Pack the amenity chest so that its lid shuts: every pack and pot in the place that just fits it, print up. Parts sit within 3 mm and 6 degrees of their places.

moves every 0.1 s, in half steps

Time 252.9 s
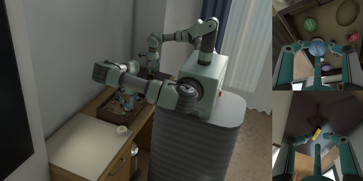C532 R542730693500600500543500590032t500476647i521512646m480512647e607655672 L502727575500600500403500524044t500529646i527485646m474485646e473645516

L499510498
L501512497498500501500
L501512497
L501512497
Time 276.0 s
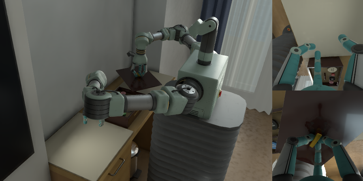C532 R516711635499600501592501538007t500482646i503506645m492506643e579650668 L466715518503600500400504503049t500568647i513492647m487493647e474642450

R451502381499554503500
R451502381499554503500
R453504380499554503500
R452504379499556503500
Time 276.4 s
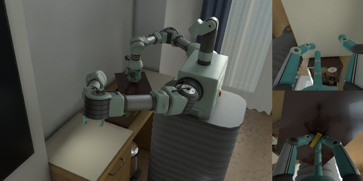C532 R508712617498600502599502511007t500482646i504505646m493506643e563653662 L466715518504600500400504503049t500568647i513492647m487493647e474642449

R453506380499558503500
R452506383497560504500
R454508387497558504500
R460510399497552504500t499521488i488481488m514490490
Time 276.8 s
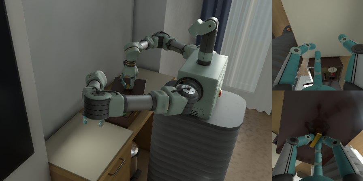C532 R501713599497600502598503480007t500482646i504505646m493506643e548657652 L466715518504600500400504503049t500568647i513492647m487493647e474642449

R469512417498544501500
R478512442498530501500
R487512464
R496508482
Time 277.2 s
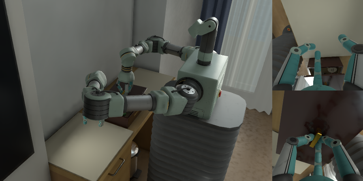C532 R496716588497600502592503461007t500482646i504505646m493506643e539661644 L466715517504600500400504503049t500568647i513492647m487493647e474642449

hold
hold
hold
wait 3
R504496505t499521488i489481488m513489489
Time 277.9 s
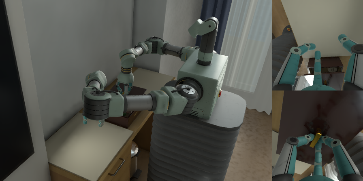C532 R496717587497600501592503461007t500482646i504505646m493506643e539661643 L466715517504600500400504503049t500568647i513492647m487493647e474642449

hold
hold
hold
hold
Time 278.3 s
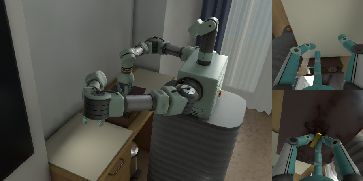C532 R496717587497600501592503461007t500481646i504505646m493506642e539661643 L466715517504600500400504503049t500568647i513492647m487493647e474642449

R504504500504512498500
R504514498505520496500t499522488i489482489
R504520498505520496500
R502518499
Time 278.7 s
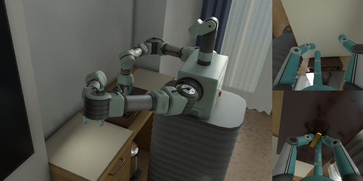C532 R496719587499600503588502453007t500481646i504505646m494506642e538663642 L466715517504600500400504503049t500568647i513492647m487493647e474642449

R502512499
R503504501
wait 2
Rt499522488i490483490m513488490
hold
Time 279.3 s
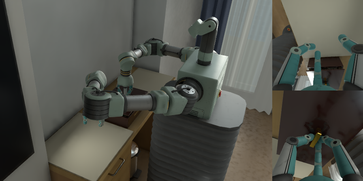C532 R496721587499600504588502452007t500481646i504505646m494506642e538664642 L466715517504600500400504503049t500568647i513492647m487493647e474642449

hold
hold
hold
R502500499
R502504499500502500500
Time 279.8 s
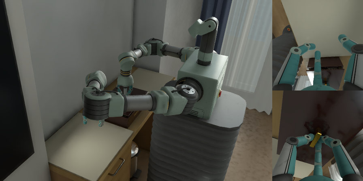C532 R496721587499600504588502452007t500481646i505505646m494506643e538664642 L466715517504600500400504503049t500568647i513492647m487493647e474642449

R502506499
R500506500
hold
R500502500
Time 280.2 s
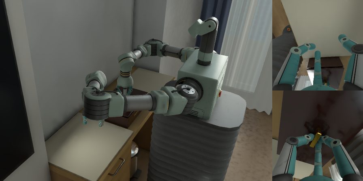C532 R496722587500600504587502451007t500481646i505505646m494506643e538665641 L466715517504600500400504503049t500568647i513492647m487493647e474642449

R500502500
R503504501499500503500t499522487i490484490m512487489
R503504501
R505504502
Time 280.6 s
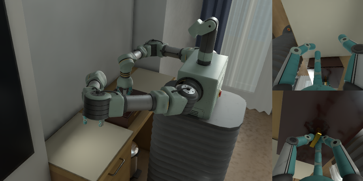C532 R495723587499600503587502452007t500481646i505505646m494506643e538666642 L466715517504600500400504503049t500568647i513492647m487493647e474642449

R505504502499500503500
hold
R504502500
hold
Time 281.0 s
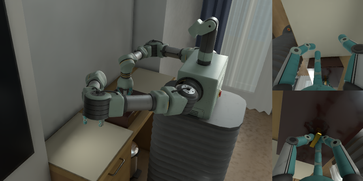C532 R496724587498600503587503451007t500481646i505505646m494506642e538667642 L466715517504600500400504503049t500568647i513492647m487493647e474642449

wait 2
Rt500517491i492489493m510491492
R503498501t500506497i497496498m503496497
Rt500499500i501500500m499500500
Rt500498500i502501500m498501500
Rt500497500i503501500m497501500 L503498501
Rt500497500i504502500m497502500
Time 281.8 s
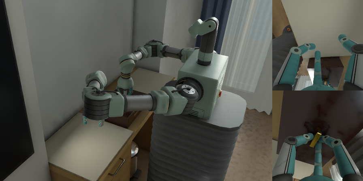C532 R496725587498600503587503452012t500478646i507507646m492507643e538667642 L466715517504600500400504503049t500568647i513492647m487493647e474642449

Rt500494500i515507500m491504502
Rt500497500i515506500m489504503
Rt500500501i511504500m491503503
Rt500502500i504501500
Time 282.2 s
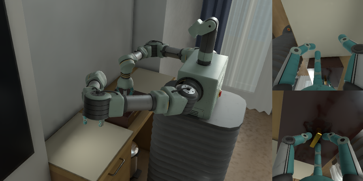C532 R496725587498600503587503452031t500474646i520512646m482511645e538667642 L466715518504600500400504503049t500568647i513492647m487493647e474642449

R503496501t500502500
R503486501m499500501
R503474501
R506456504
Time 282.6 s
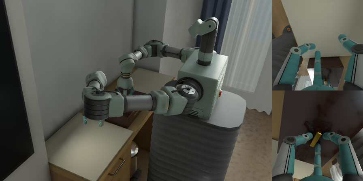C532 R496723587498600503587503452032t500476647i521512646m480512647e538666642 L466715518504600500400504503049t500568647i513492647m487493647e474642449

R514438511
R528422526
R543412543
R560410560
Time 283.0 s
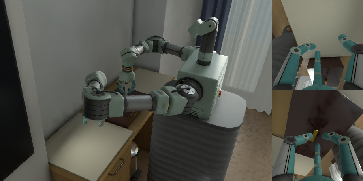C532 R498713590498600503587503451032t500476647i521512646m480512647e541659645 L466715517504600500400504503049t500568647i513492647m487493647e474642449

R572414572
R579420580
R581428581
R577440576
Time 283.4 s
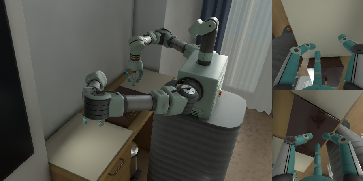C532 R509701602498600503587504452032t500476647i521512646m480512647e553651655 L466715518504600500400504503049t500568647i513492647m487493647e474642449

R567454565
R551474551
R537492535
R523500520
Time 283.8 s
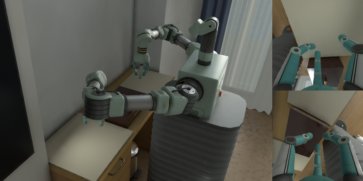C532 R518696611498600503587503452032t500476647i521512646m480512647e564647662 L466715518503600500400504503049t500568647i513492647m487493647e474642449

hold
hold
hold
hold
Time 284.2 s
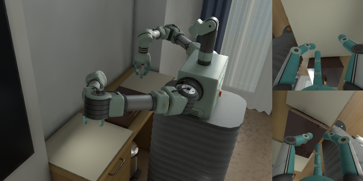C532 R519696612498600503587503452032t500476647i521512646m480512647e565647663 L466715518504600500400504503049t500568647i513492647m487493647e474642450

hold
hold
hold
hold
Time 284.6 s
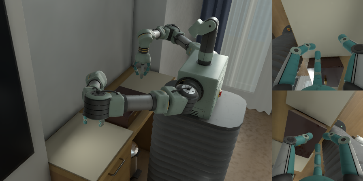C532 R519696612498600503587503452032t500476647i521512646m480512647e565647663 L466715518504600500400504503049t500568647i513492647m487493647e474642450

hold
hold
hold
hold
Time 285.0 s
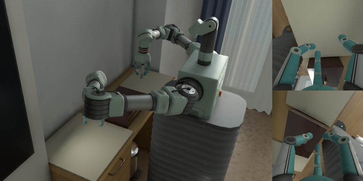C532 R519696612498600503587503451032t500476647i521512646m480512647e565647663 L466715518504600500400504503049t500568647i513492647m487493647e474642450

done
